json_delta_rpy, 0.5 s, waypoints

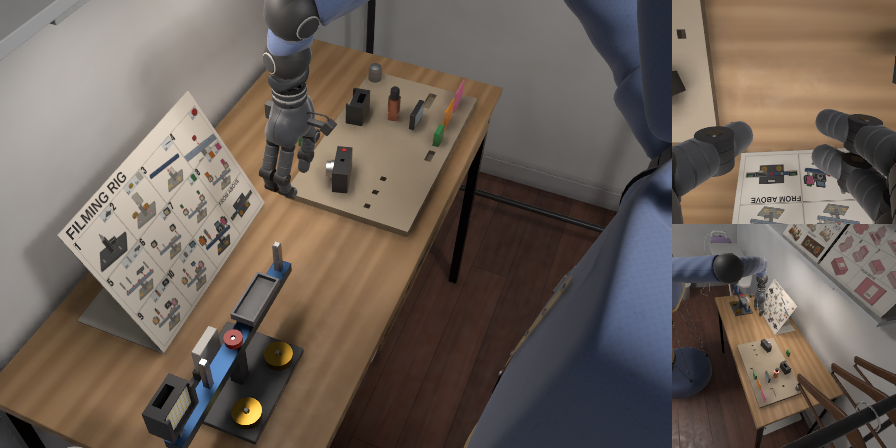R 720 -135 208, -1 0 -100, -19 98 0, 47, tips 0 -36 176, 15 34 178, -15 34 178. Base. Camera 21 590 1156, 43 -52 -73, -77 -64 0

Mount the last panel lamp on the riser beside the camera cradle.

{"arm": {"position": {"x": 52.3, "y": -136.1, "z": -23.4}, "rotation": {"roll": -0.2, "pitch": -0.2, "yaw": -33.1}, "thumb": {"thumb_x": 0.0, "thumb_y": -0.1, "thumb_z": 0.0}, "index": {"index_x": 0.0, "index_y": 0.1, "index_z": -0.1}, "middle": {"middle_x": 0.0, "middle_y": -0.2, "middle_z": -0.1}}, "base": {"forward": -0.1, "left": 0.1, "turn_left": 0.0}}
